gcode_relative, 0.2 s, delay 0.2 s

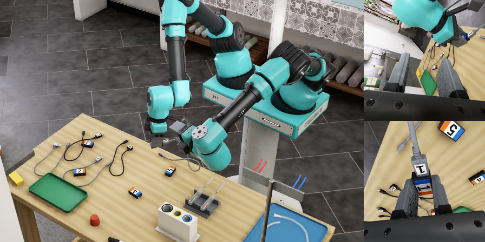R 624 -96 111, 11 -4 -99, 62 79 4, 24. L 686 66 276, -24 -95 -18, -26 25 -93, 45. Camera 1722 922 1362, -61 -50 -61, -63 77 0

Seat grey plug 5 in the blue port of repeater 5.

T1 G91 G1 X4.9 Y15.9 Z4.3 A7.7 B4.6 C-1.6 S1.1
T2 G91 G1 X0.1 Y0.4 Z0.1
